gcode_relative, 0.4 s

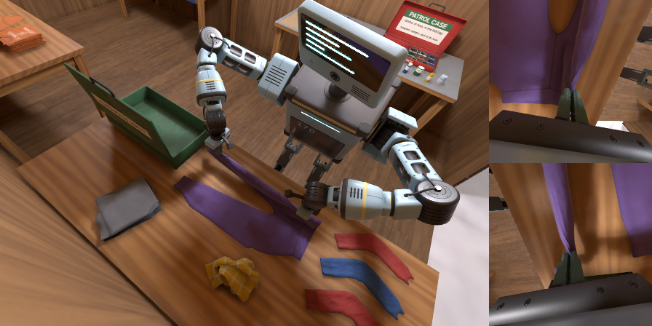R 397 -319 103, -10 1 -99, 99 0 -10, 4. L 413 131 91, -20 1 -98, -98 0 20, 4. Base. Camera 923 78 941, -53 -26 -81, -57 81 11

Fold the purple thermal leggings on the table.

T1 G91 G1 X45.6 Y0.5 Z7.4 A0.1 B1.4 C0.0 S0.0
T2 G91 G1 X34.8 Y0.2 Z5.9 A0.1 B3.1 C0.0 S0.8
